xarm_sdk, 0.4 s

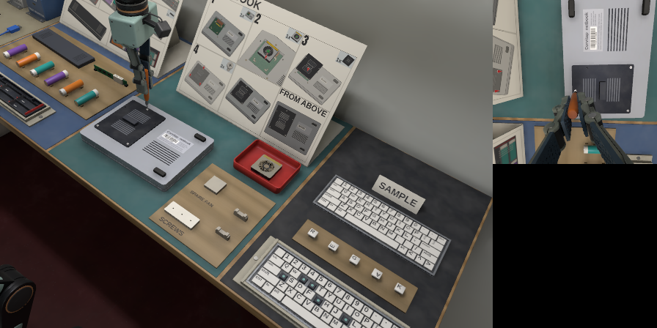R 576 42 110, 2 -5 -100, -96 -28 0, 11. Base. Camera 22 -596 739, 59 35 -73, 59 -80 9
arm.set_servo_cartesian([575.6, 42.0, 110.4, -179.7, -2.9, -73.6])
arm.set_gripper_position(70)
base.move(0.0, 0.0, 0.0)

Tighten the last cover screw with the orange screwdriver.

arm.set_servo_cartesian([578.9, 42.9, 106.4, -179.5, -3.5, -129.5])
arm.set_gripper_position(37)
base.move(-0.1, 0.1, 0.0)
